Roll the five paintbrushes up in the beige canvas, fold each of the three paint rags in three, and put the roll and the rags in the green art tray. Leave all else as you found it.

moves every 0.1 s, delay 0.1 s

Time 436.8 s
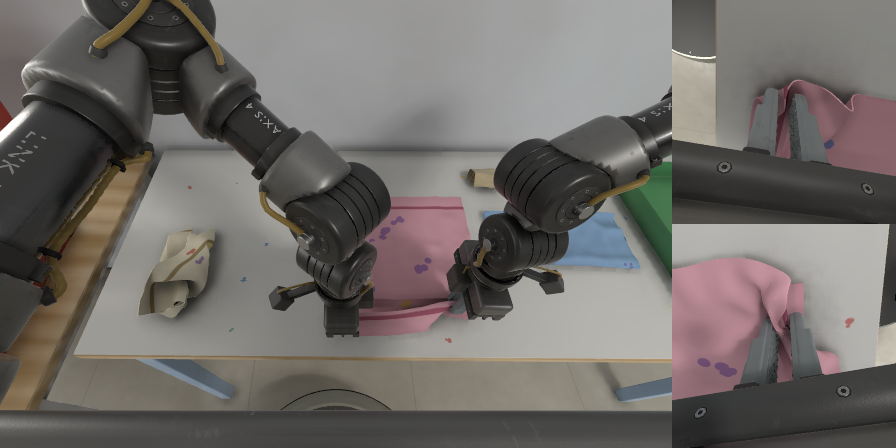C555 R551637298493600500500500400015e605536318 L503637292507600500500500600010e456536323 E500555

R499501500500500500515 L499500499500500501520
R499500500
R500499500500500499510 L500500500500500501510
hold
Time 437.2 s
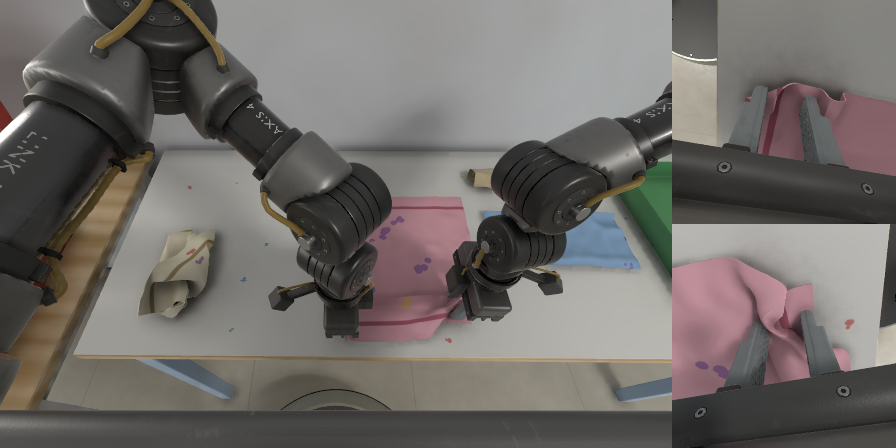C555 R551637298494600500500500400040e604536318 L503637292506600500500500600039e457536323 E500555

R499498500 L500498500
R499490500500500499500e495485501 L500489501500500501500
R500479501 L500478503
R500473501500500499500e494466495 L500472504
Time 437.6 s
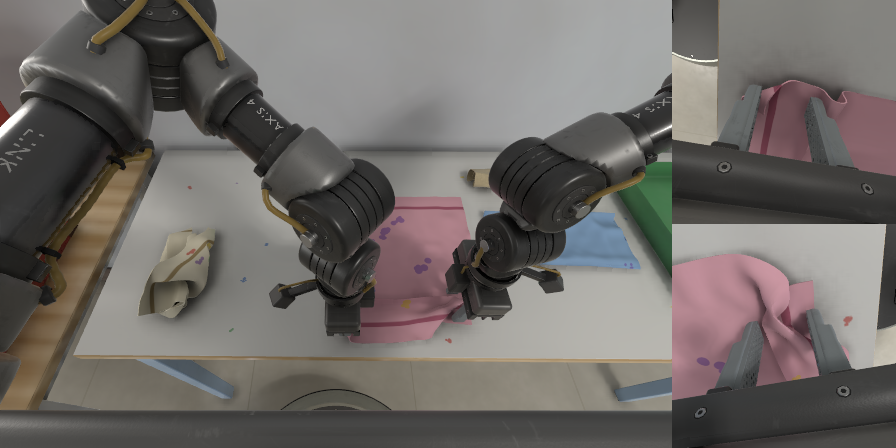C555 R551634298495600500500500400040e602532318 L503633293505600500500500600039e457532323 E500555

R499474500500500499500e477442493 L499474504500500501500
R500482501e471443493 L500482503
R500490502
hold
